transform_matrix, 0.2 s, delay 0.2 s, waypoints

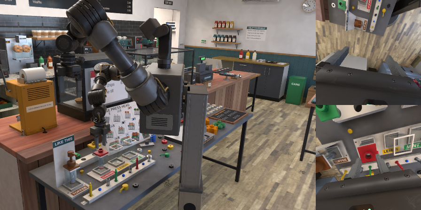R 406 -99 184, 0 0 -100, -50 -86 0, 43. L 438 180 564, 0 0 -100, -87 50 0, 110. Base. Camera -60 1241 856, 10 -95 -29, -99 -12 3
right matrix: 0.863 -0.505 0.004 0.406 -0.505 -0.863 0.001 -0.099 0.003 -0.003 -1.000 0.184; gripper: 0.043
left matrix: -0.497 -0.868 0.003 0.438 -0.868 0.497 0.001 0.180 -0.002 -0.003 -1.000 0.564; gripper: 0.110
base: 0.000 0.000 0.000

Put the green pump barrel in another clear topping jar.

right matrix: 0.857 -0.515 -0.003 0.406 -0.515 -0.857 0.006 -0.099 -0.006 -0.004 -1.000 0.184
left matrix: -0.509 -0.861 0.001 0.438 -0.861 0.509 -0.001 0.180 0.000 -0.001 -1.000 0.563
base: -0.001 0.000 -0.005
